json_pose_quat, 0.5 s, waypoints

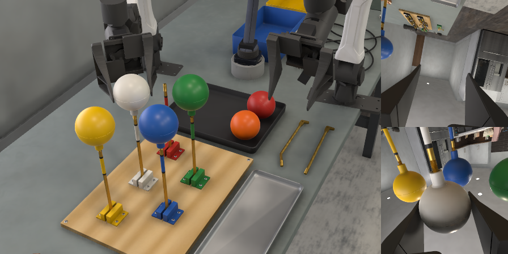R 564 -78 256, 81 58 0, -58 81 1, 75. L 501 233 269, 91 -13 -40, 14 99 -1, 75. Camera 1339 393 842, -73 -32 -60, -37 93 -4
{"right": {"position": [0.564, -0.078, 0.256], "rotation": [0.674, -0.213, 0.673, 0.219], "gripper": 0.075}, "left": {"position": [0.501, 0.233, 0.269], "rotation": [0.547, 0.054, 0.834, -0.043], "gripper": 0.075}}

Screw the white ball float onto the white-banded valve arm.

{"right": {"position": [0.572, -0.073, 0.256], "rotation": [0.675, -0.209, 0.675, 0.214]}}
